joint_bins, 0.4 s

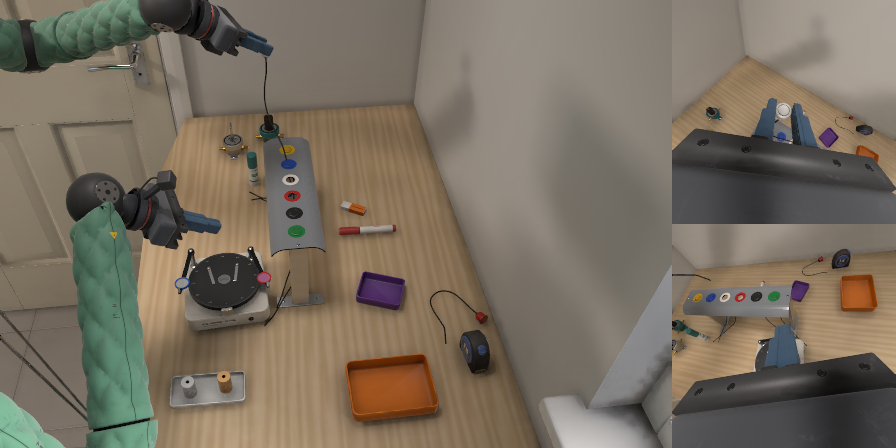R joints 16 25 -58 138 -23 -100 60, 538 -36 282, 81 -8 -58, -10 -100 -1, 0. L joints 40 44 -41 129 20 -87 53, 757 208 455, 82 -1 -57, -1 -100 1, 21. Torso joints 924. Base. Camera 341 -825 1078, 35 61 -71, 88 -48 1

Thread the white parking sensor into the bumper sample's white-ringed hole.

128 128 128 128 128 128 128 0 128 129 128 127 129 132 125 0 128 128 128 128
